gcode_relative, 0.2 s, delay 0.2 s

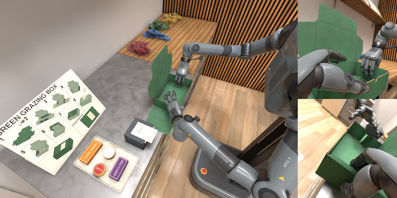R 516 -155 841, 0 1 -100, -1 100 1, 3, tips 17 38 121, 24 58 125, 6 59 124, -14 60 120. L 460 67 878, -2 -86 -52, -84 30 -46, 85, tips 46 -23 125, 30 -117 118, 6 -130 118, -20 -131 109. Base. Camera 356 658 1555, 30 -59 -75, -89 -45 -1

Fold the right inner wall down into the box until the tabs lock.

T1 G91 G1 X3.8 Y0.1 Z-0.5 A0.0 B0.0 C0.0 S0.0
T2 G91 G1 X0.3 Y-5.7 Z11.3 A6.4 B3.7 C1.7 S84.6
